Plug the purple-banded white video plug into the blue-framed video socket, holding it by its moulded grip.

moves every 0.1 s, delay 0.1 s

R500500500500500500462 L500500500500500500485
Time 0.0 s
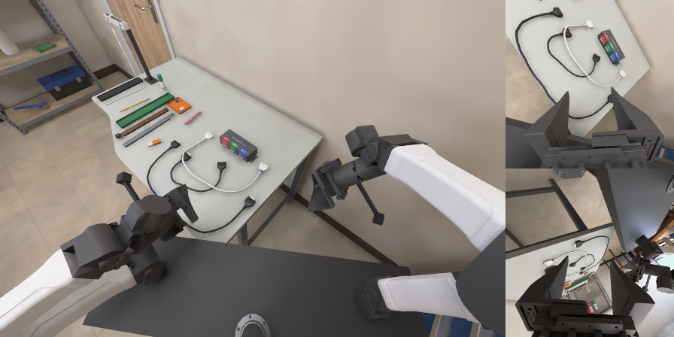C556 R547634309433574504444453432075 L446633319520569569582449527075

L506502504499498498500
L515505511498495495500
L526509520496490492500
L536512527494486488500
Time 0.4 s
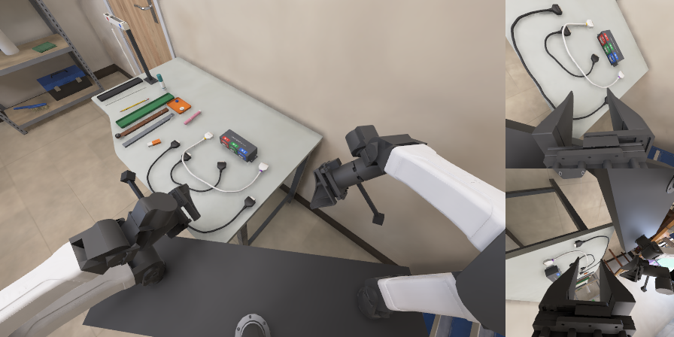C556 R546634309433574504444453431037 L450634321520570569579446531060

L542515531493483486500
L546515533493481484500
L546517534492481484500
L546521535491480484500
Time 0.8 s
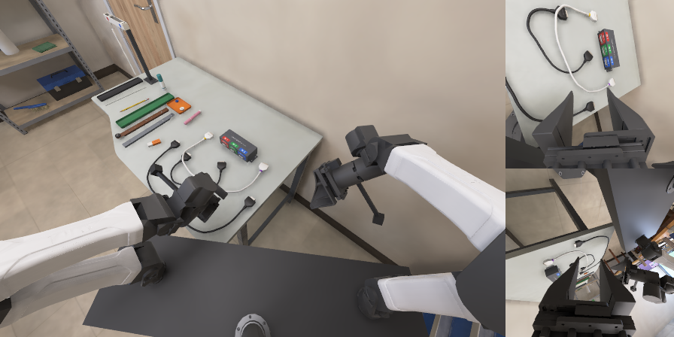C556 R547634309433574504444453432037 L466639333518572567558437552060

L546522534491480482500
L547522535491478481500
L546523535490476480500
L545524535489475479500
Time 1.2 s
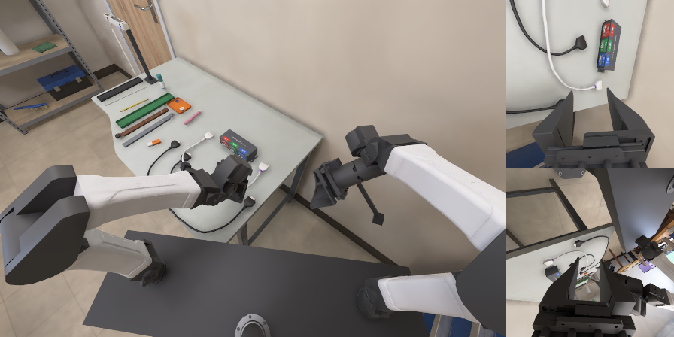C556 R547634309433574504444453431037 L483647346518575563525434571060

L542526534489474478500
L541527534488473477500
L538528532488472477500
L533528529488472476500
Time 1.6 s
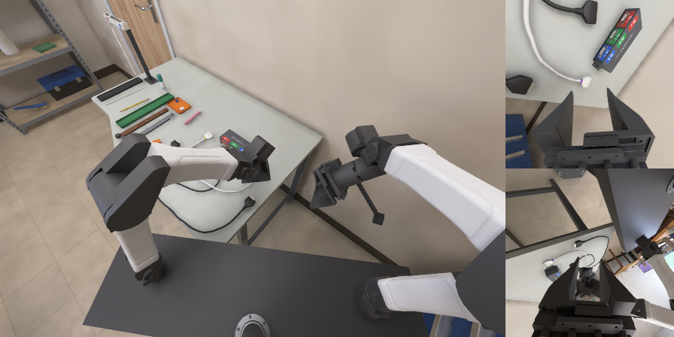C556 R546634309433574504444453431037 L499656359520578559481444581060

R500501501501499500500 L528527525488472476500
R499502503504498500500 L525527521487472476500
R498504505507497500500 L521524517488473478500
R497507507511495500500 L516522514489475479500
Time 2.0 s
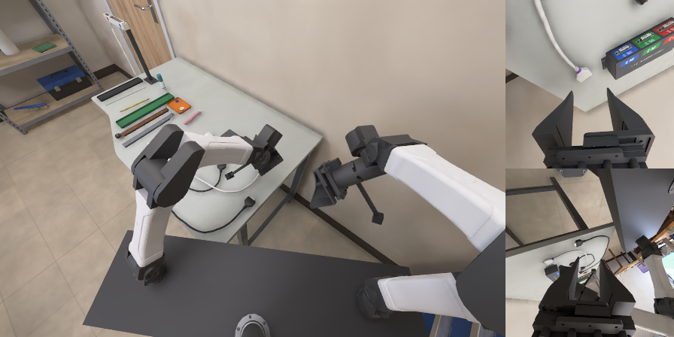C556 R546634309432574506445455429037 L510665368524580555438470572060

R497509509515493500500 L510517511490479482500
R496511513520490500500 L507514509492482485500
R495512515523489500500 L505510507494487489500
R494513515524488500500 L503507505496491492500
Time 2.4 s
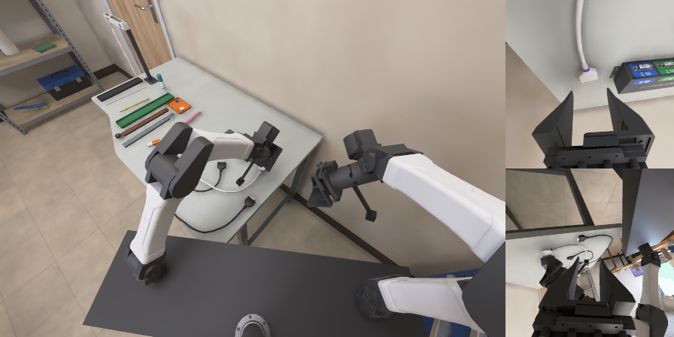C556 R545638313431571514453471417037 L514671371528581552417493555060

R494511513522489500500 L502504503498495495500
R495509512520490500500
R496507509516492500500 L501502502500499499500
R496505506512494500500 L499503501
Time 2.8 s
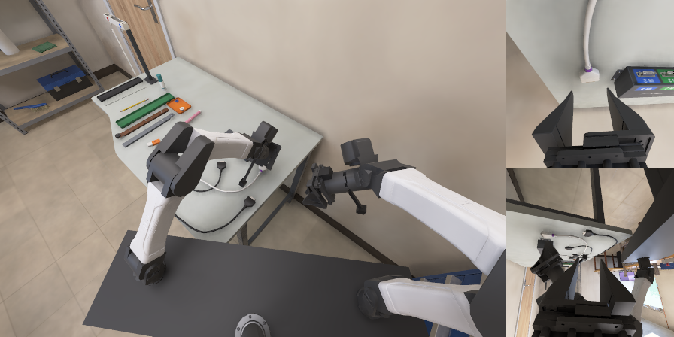C556 R543642318429566523465496406037 L515672372529580552413499550060

R497502503507497500500
R498500501504498500500
hold
hold
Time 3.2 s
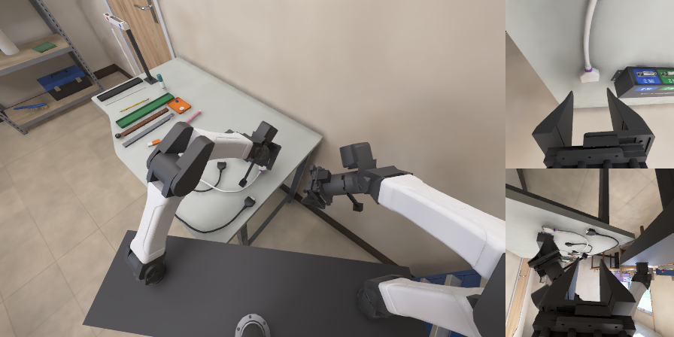C556 R542643320428564526469503405037 L515672372529580552413499550060

L502509506
L504516511499499499500
L505521512498499499500
L503521508
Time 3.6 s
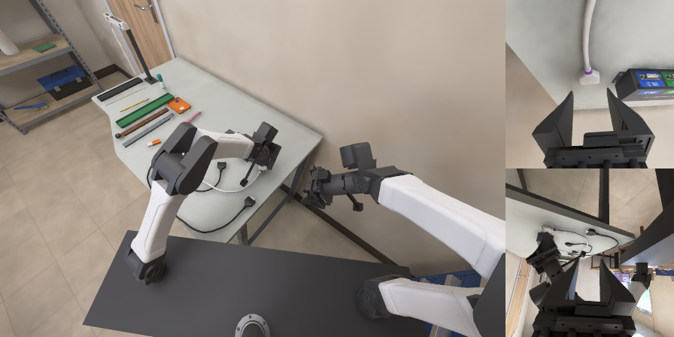C556 R542643320428564526469503405037 L516675374529581551413500549060

L502517505
L501514503500500499500
L501510503
L501507502
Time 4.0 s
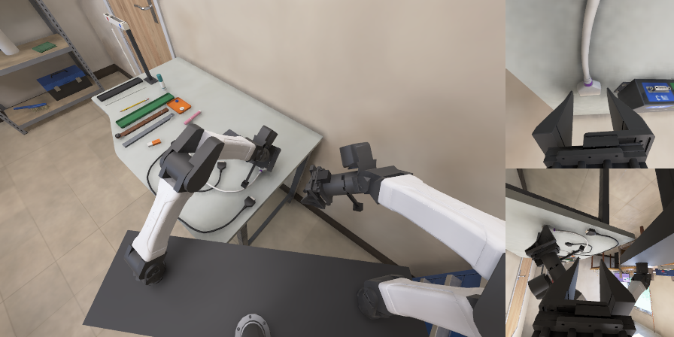C556 R542643320428564526469503405037 L516681376529581551413501549060

L500506501
hold
hold
L500502500499500500463
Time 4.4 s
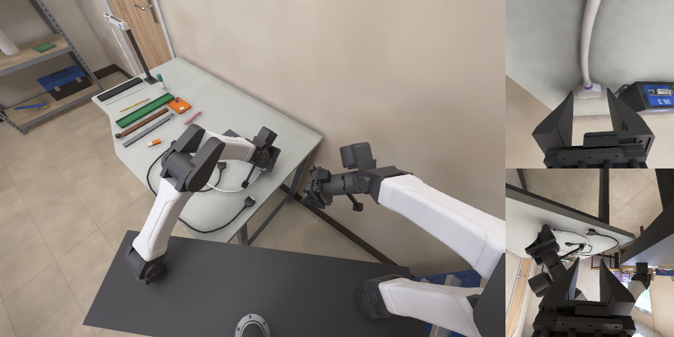C556 R542643320428564526469503405037 L516682376529581551413501549060

hold
hold
hold
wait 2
R499502502506497500500 L501490498
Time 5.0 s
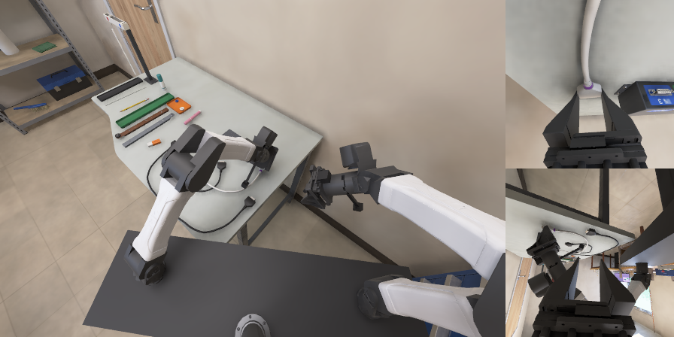C556 R542643320428564526469503405037 L516682376529581551413501549039

R498504505511495500500 L502477495499501499500
R497506507517491500500 L503468492499509497500
R496505509522489500500 L506465490500518495500
R494505510524488500500 L510466485500525494500
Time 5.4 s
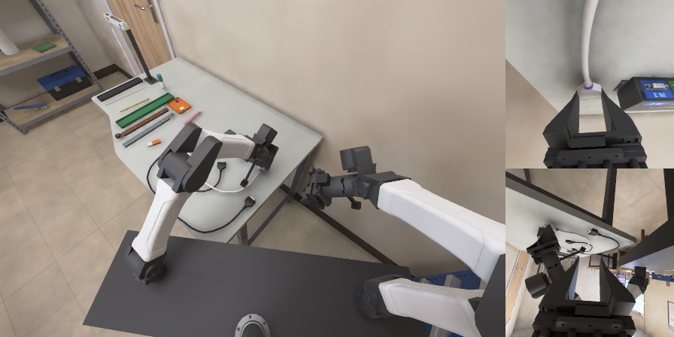C556 R542645321427561529474515405037 L516677374531582548415502552039

R494505510525488501500 L510469482500526494500
R493505509525487501500 L508473479499527494500
R492506507524487501500 L506476477499527495500
R492506507524487500500 L505478475499527495500
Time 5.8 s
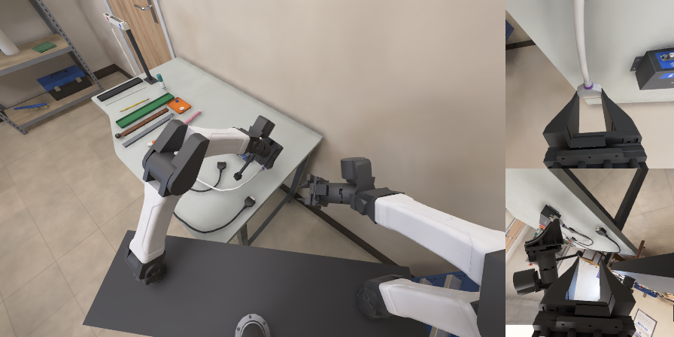C556 R540647325422551536489545411037 L520667368551579533437509577039

R492507506524488500500 L506478473499527494500
R493506506524488500500 L505479472499527494500
R493505505524488500500 L504480471499526494500
R492504504524488500500 L502482470500526494500
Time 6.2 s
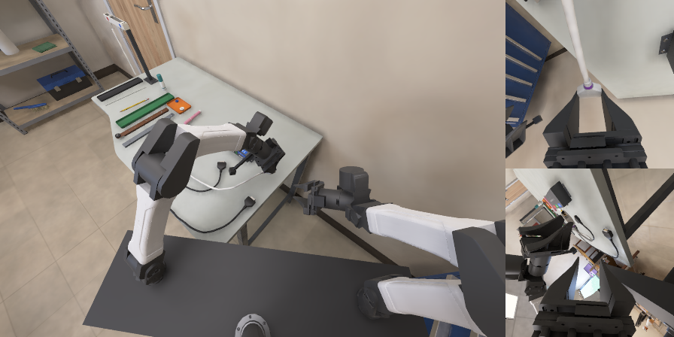C556 R537649328416539537502570429037 L523660357564576510468514594039

R492503503524488500500 L501483469500526494500
R493503503522488500500 L501485466500527494500
R493503502520489500500 L501488464499527494500
R494503501516491500500 L501490468500524494500
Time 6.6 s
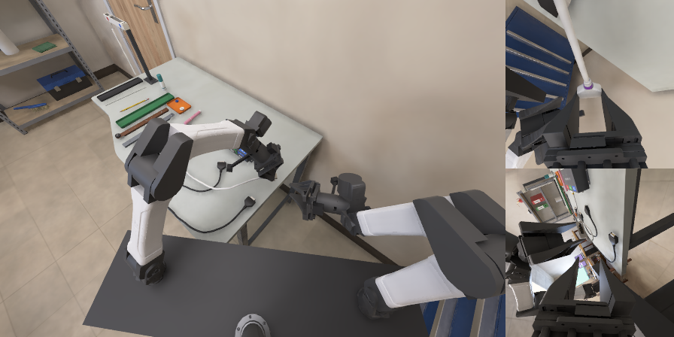C556 R534650330410528534511589456037 L523656344568571486502517598039

R495502500513493500500 L501491476501519494500
R496502499509495500500 L501492484501514495500
R497502499506497500500 L501492491501509496500
L502493496
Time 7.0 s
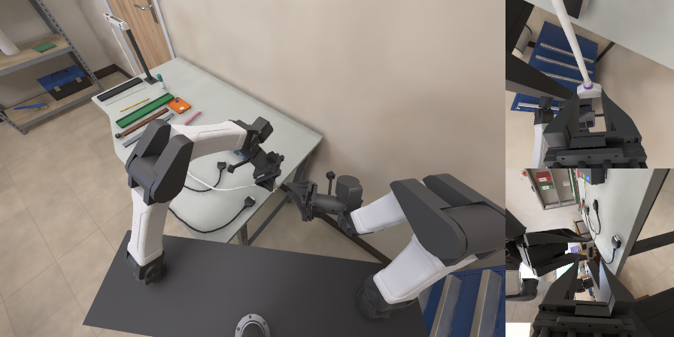C556 R532650331407522530514596474037 L522655334566567467529519594039

R501501500501499500500
hold
hold
hold
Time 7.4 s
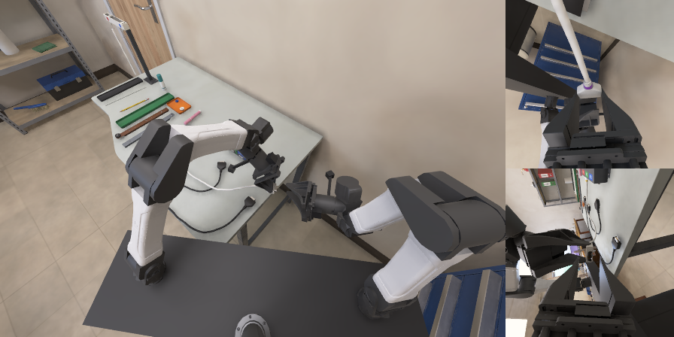C556 R532650331407521529515596477037 L522654333566567464532519593039

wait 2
R492502500501498502497
R484504499502495503500
R478505500503493503500
R475503500503493503500
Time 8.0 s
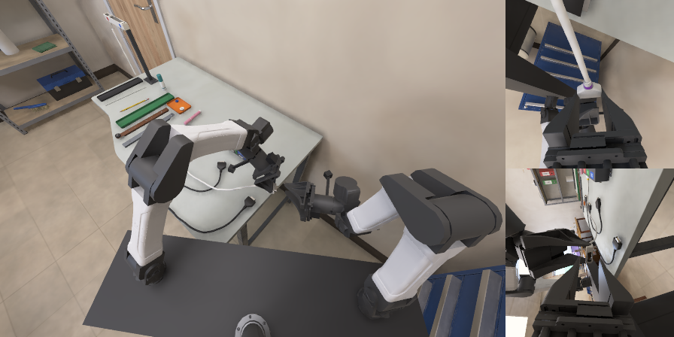C556 R529651331406519527514597479034 L522654333566567464532519593039

R473503502502495503500
R474505503
R479505503
R486504502
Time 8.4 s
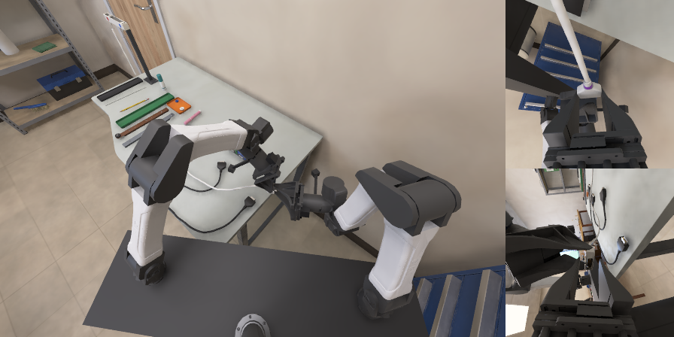C556 R520652331404515522512598482034 L522654333566567464532519593039

R492502502
hold
R497500499
R498500498500499500466
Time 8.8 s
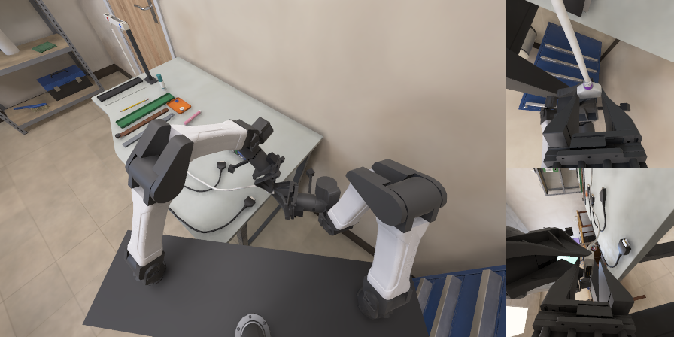C556 R517653332404516522512598482034 L522654333565567464532519593039

hold
hold
R498503498
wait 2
L503495501502501498536
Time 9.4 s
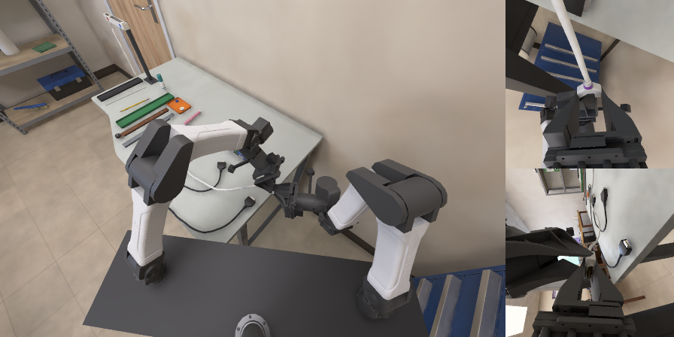C556 R516653333404515522511598483014 L522654333565567464532519593039

hold
L502496501
L502496501501501499500
R498503498491500501500
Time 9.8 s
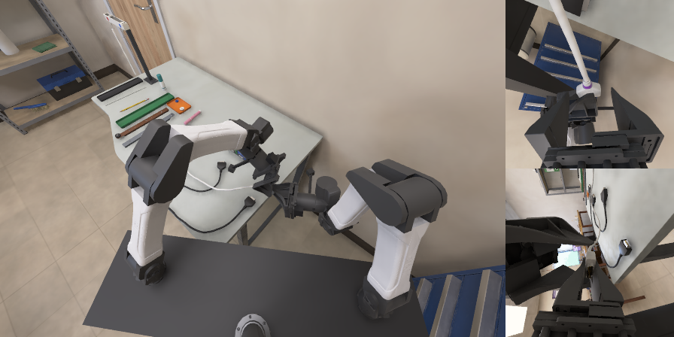C556 R516653333404515522511598483014 L522654333566567465532518593075

R498503498478502504500 L502496500
R498500499464505508500
R497495501453508512500
R497493502446509514500
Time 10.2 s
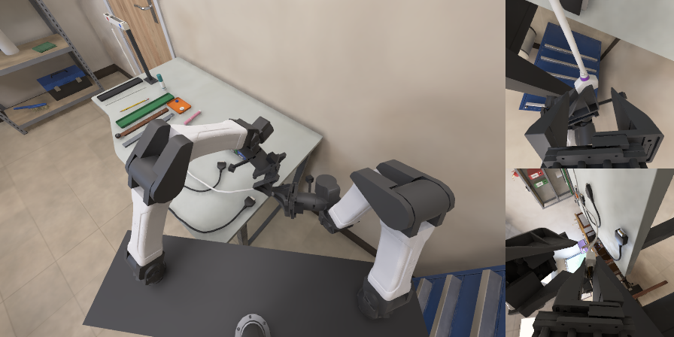C556 R517655332404517521504586450014 L522653333566567464532518593075

R497494502442510514500 L502499501
R499495502440510514500 L502500501
R500495503441510514500 L503500501
R500495503441511514500 L503501501500500498500
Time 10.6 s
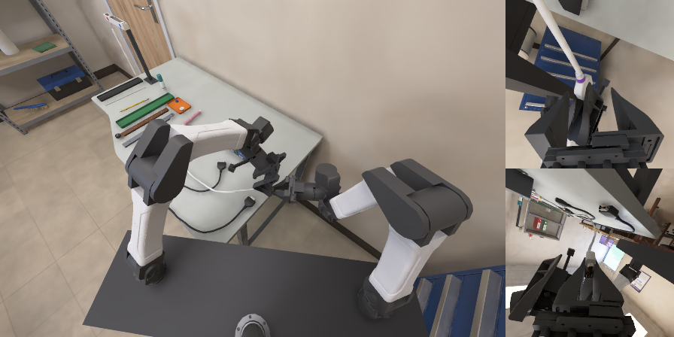C556 R516655331404516521483524404014 L522654333566567465532518593075

R500496503440510513500 L503503501
R500499501438510513500 L503505500
R500500501438510514500 L501505500
R500500500439510513500 L500504501
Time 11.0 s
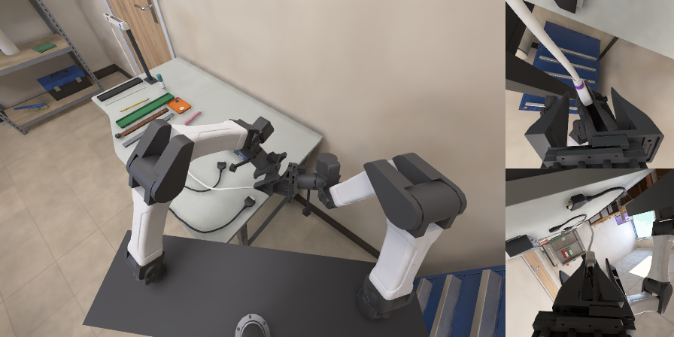C556 R516653332404516521474447420014 L523654334567566465532517593075

R501500500440510513500 L501503500
R501499501444509513500
R500500501450508512500
R500500500461506509500
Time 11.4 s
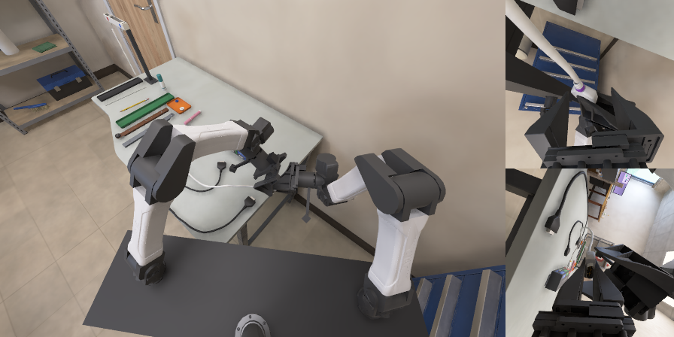C556 R516653332404515522481403483014 L523655334567566465532517593075

R500499499473503506500 L501501500
R500499499483502504500
hold
R501500499496500501500
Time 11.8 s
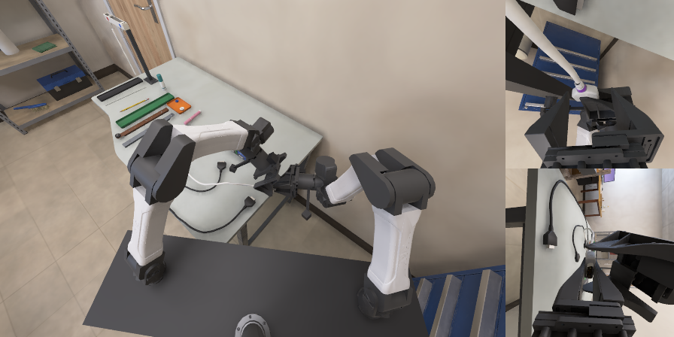C556 R516653332404515523488402515014 L523655334567566465532517593075

hold
R500501499
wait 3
L499501500499496499481
L497502499498492500500
L495501497498490500500
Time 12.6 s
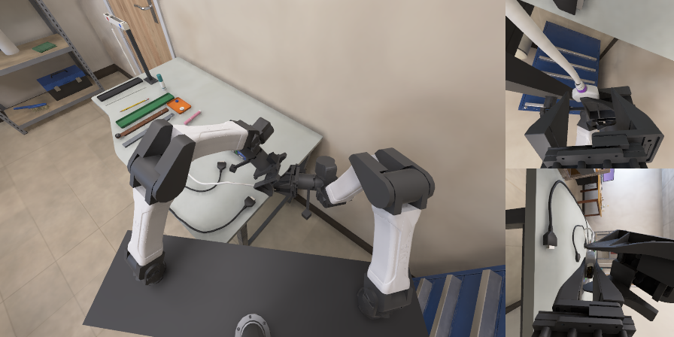C556 R516653332404515523488402516014 L523655334567566466531517594069

L495499499499491500500
L496497500500494500500
hold
hold
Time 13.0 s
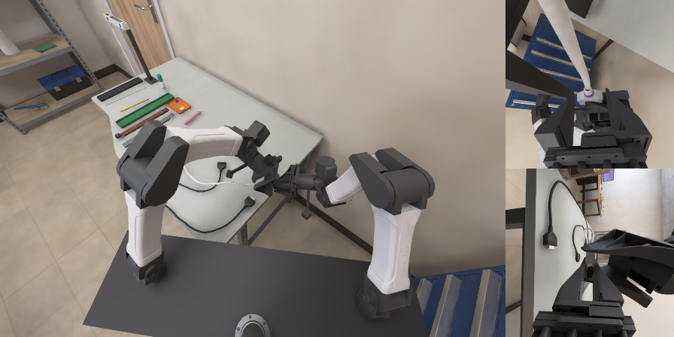C556 R516653332404515523488402516014 L521656333570565471521520596056

L499499502500499500467
hold
hold
hold
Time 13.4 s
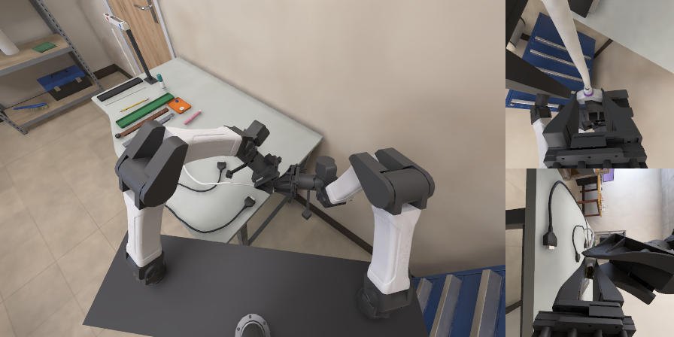C556 R516653332404515522488402516014 L521656333570565471520520596040

hold
hold
R500501499498500500523
hold
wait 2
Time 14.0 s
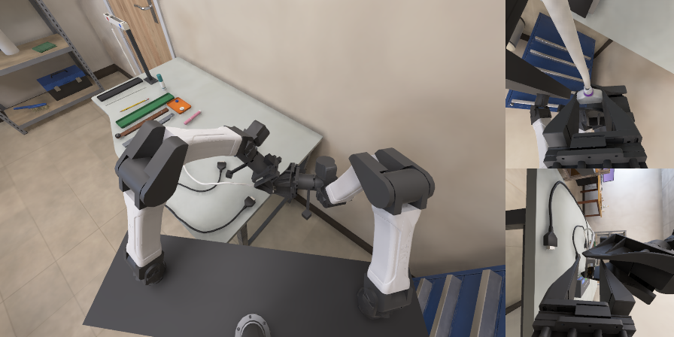C556 R516653332404516522488402516037 L521656333570565472520520596039

R506500498
R515498496
R525496494
R533492494
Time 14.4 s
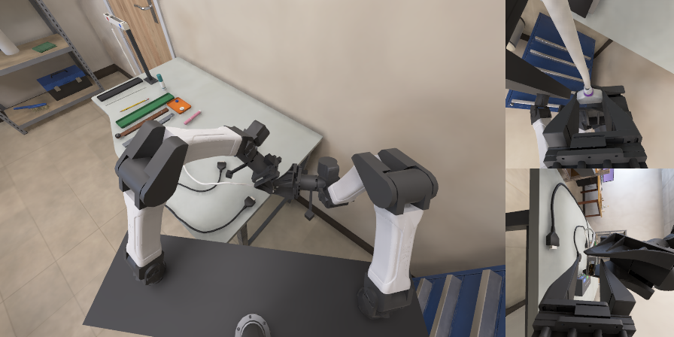C556 R519653331404516522488402518037 L521656333570565472520520596039

R535488493 L496499506500498500500
R535484492 L490499516501495501500
R529483492 L483499526501491502500
R522484493 L477499535502487503500
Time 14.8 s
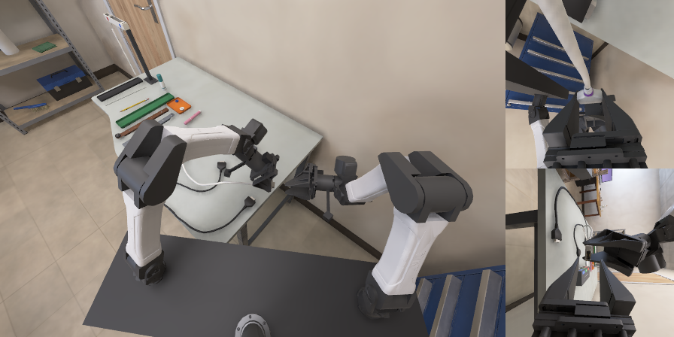C556 R532649329404516522488402518037 L519656337571566475516519597039

R513488495 L472502539501485503500
L468506540501484504500
L466509539501483504500
R501497500 L465512537502482504500
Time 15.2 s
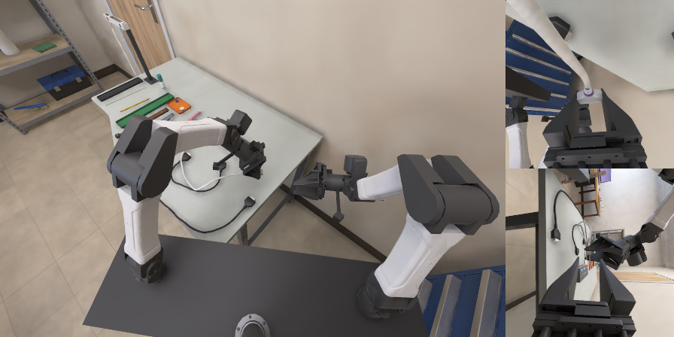C556 R536646327404516522488403519037 L508657351571570490497517599039

L465516535502481504500
L464520533501480505500
L466522530500479505500
L468523526501479505500
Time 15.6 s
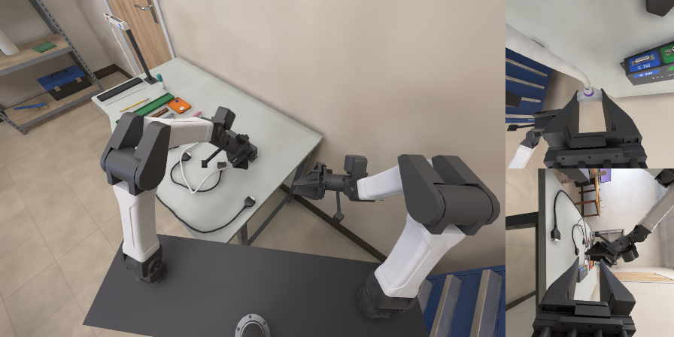C556 R536645327404516522488402519037 L495662365567574510472512595039

L471523522501480505500
L474523519501480505500
L479521516501480505500
L483520513501480505500
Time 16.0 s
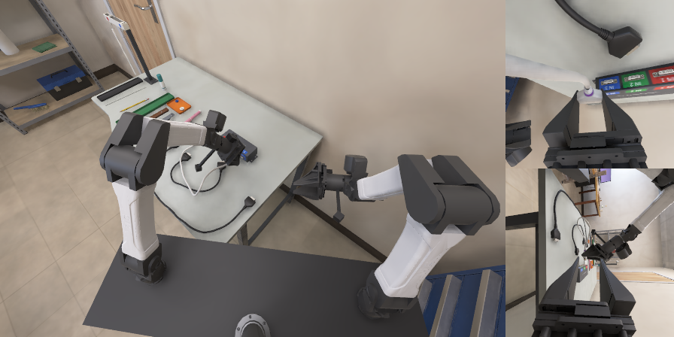C556 R536645327404516522488402519037 L485670374557577529448507585039

L487518510501480505500
L490516508501482504500
L495515506500486503500
L502516505499492502500
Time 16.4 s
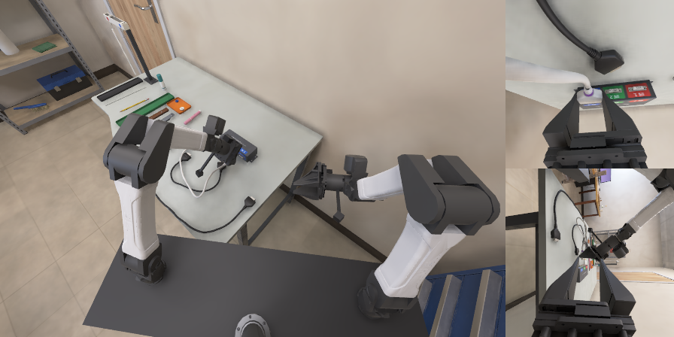C556 R537645327404516522488402519037 L481675378544579543429501570039

L506515503499496501500
L507510503
L506505503
hold
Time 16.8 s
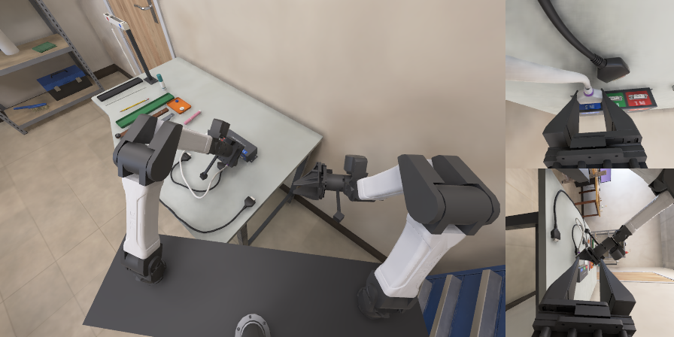C556 R536645327404516522488402519037 L483679379540580544425501566039

hold
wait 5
L506505503
L510508506500500499500
L511509506499500499500
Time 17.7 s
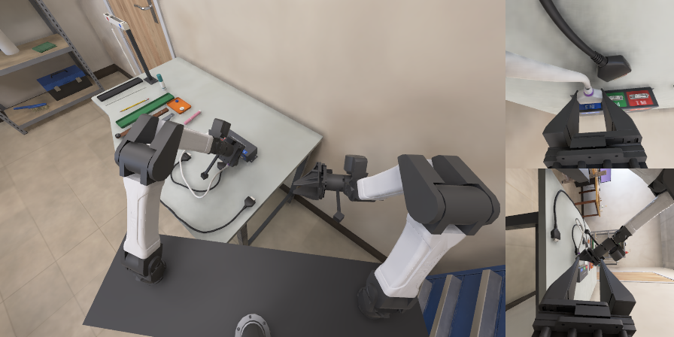C556 R537645327404516522488402519037 L483680380540580545425501566039

L509507505
L507504504
L505502504
L504502503
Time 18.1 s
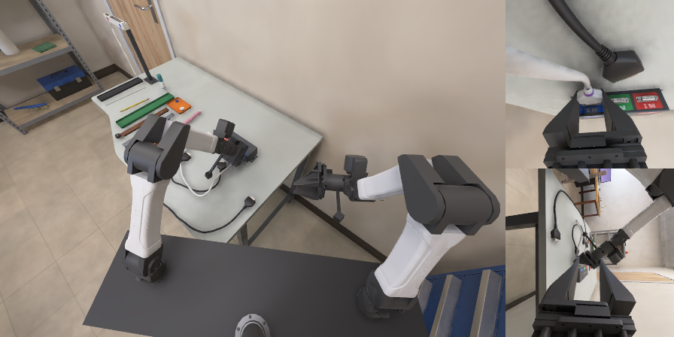C556 R537645327404516522488402519037 L487682382541580544425501567039

L504501503
L505499504500500500500
L506497507502500499500
L509494509504500497500
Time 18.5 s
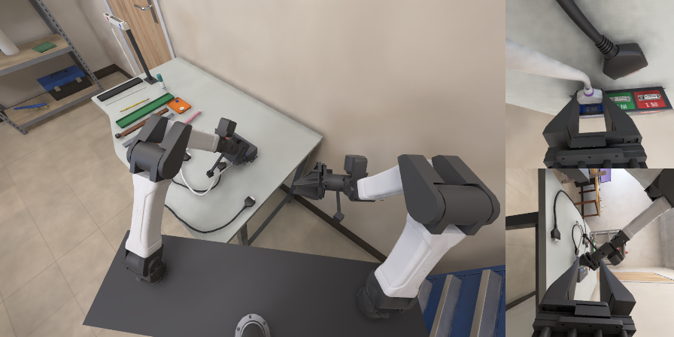C556 R536645327404516522488402519037 L488682383541580544425501567039

L512490513506501496500
L515485518508501495500
L519480523511502493500
L523473529514503491500
L527468533517503490500
L528467534
L528466534517503490500
hold
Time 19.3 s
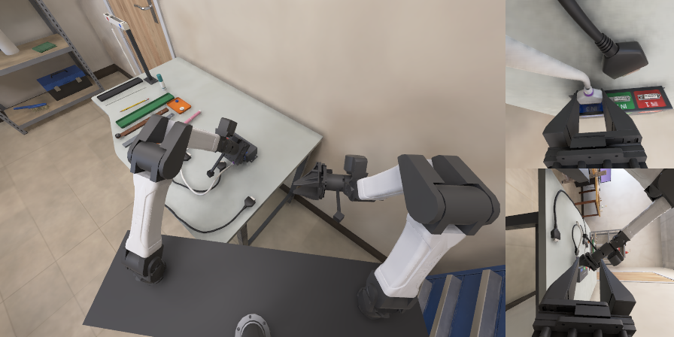C556 R537645327404516522488402519037 L489681384541579545425501567039

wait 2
L540447547525505484500
L553425561534507479500
L568391576547510472500
L584355590560513465500
L593329596569515461500
L600309600576517457500
L600305599576517457500
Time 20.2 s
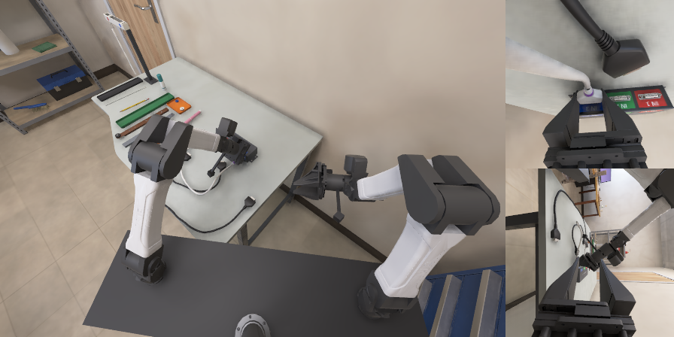C557 R532646324404516521488402518037 L484681382542578547425500566039

L597312595572517459500
L580355581557513468500
L560405564539508477500
L536448541521505487500
L515482520507502496500
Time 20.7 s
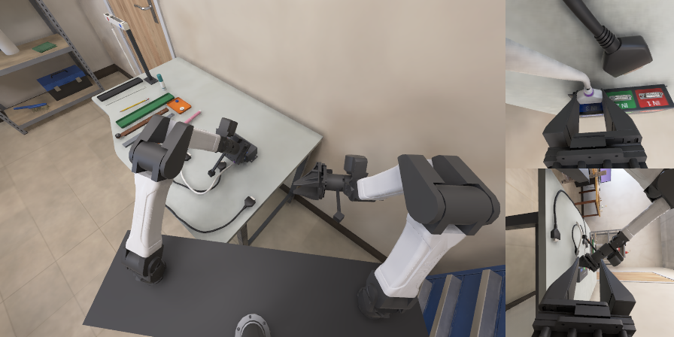C556 R537645327404516522488402519037 L490681386542578547426500567039

L511489516504501497500
L511489517
hold
hold
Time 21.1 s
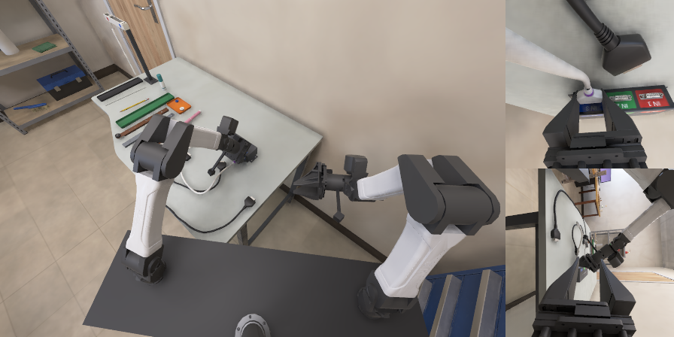C556 R536645327404516522488402519037 L489682385540581543426501567039

L507494510504501498500
L501500503500500500500
L496505496497499501500
L493510488493499503500
L488515480490499505500
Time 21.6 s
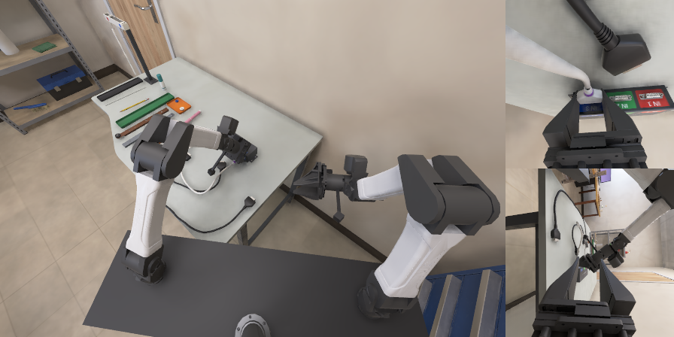C556 R537645327404516522488402519037 L488682385539581543425501566039

L484519475488499506500
L488516480490499504500
L493511487494499502500
L497506493497500501500
L500502498500500499500
L500501499
hold
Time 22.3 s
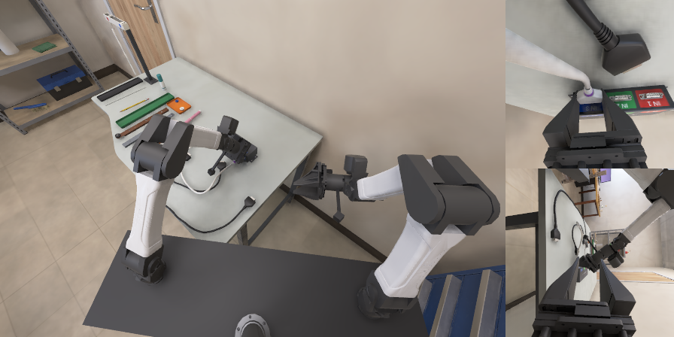C556 R537645327404516522488402519037 L489681385540581543426501567039

L499501500
hold
L500500500500500500500
hold
hold
hold
L500500500500500500521
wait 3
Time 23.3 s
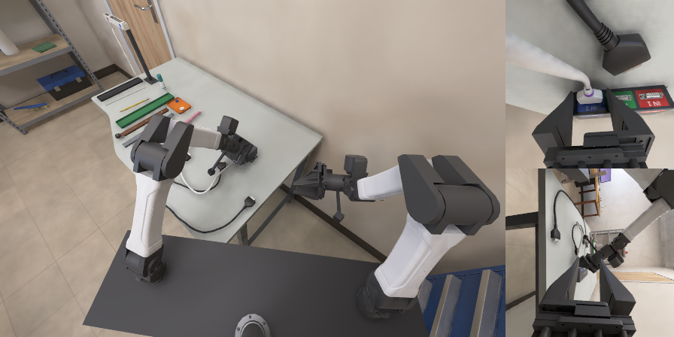C556 R537645327404516522488402519037 L489681385540581543425501567060

hold
L499490498500500499500
L497477495
L493461490
L488449486
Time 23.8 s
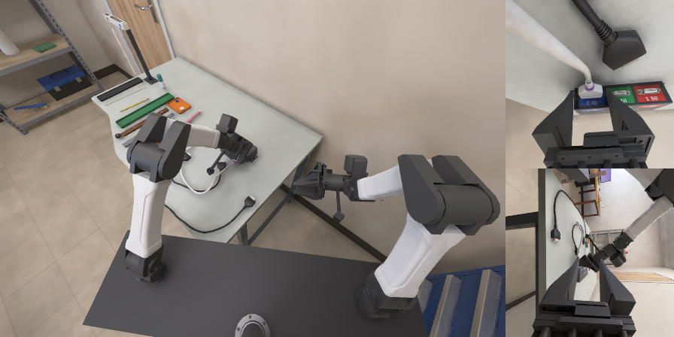C556 R537645327404516522488402519037 L488677384540581543426502567060

L485448484500500500500
L485454483
L488467484
L490478486
